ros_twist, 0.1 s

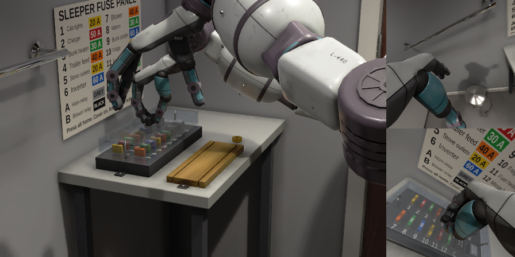R 723 -471 918, 1 1 -100, 90 -43 1, 10, tips 22 45 152, 33 74 154, 9 75 153. L 681 4 1100, 0 0 -100, -100 0 0, 119, tips 21 13 152, 30 -130 154, 6 -130 154. Base. Camera 625 1117 1408, 0 -95 -31, -100 1 -1

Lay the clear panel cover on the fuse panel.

right_twist: {linear: {x: 0.001, y: 0.000, z: -0.023}, angular: {x: -0.04, y: -0.02, z: 0.03}}
right_gripper: {position: 0.000}
right_thumb: {thumb_x: 0.000, thumb_y: 0.000, thumb_z: 0.000}
right_index: {index_x: 0.000, index_y: 0.000, index_z: 0.000}
right_middle: {middle_x: 0.000, middle_y: 0.000, middle_z: 0.000}
left_twist: {linear: {x: 0.000, y: 0.000, z: 0.000}, angular: {x: 0.00, y: 0.00, z: 0.00}}
left_gripper: {position: 0.119}
left_thumb: {thumb_x: 0.000, thumb_y: 0.000, thumb_z: 0.000}
left_index: {index_x: 0.000, index_y: 0.000, index_z: 0.000}
left_middle: {middle_x: 0.000, middle_y: 0.000, middle_z: 0.000}
cmd_vel: {linear: {x: 0.000, y: 0.000}, angular: {z: 0.00}}
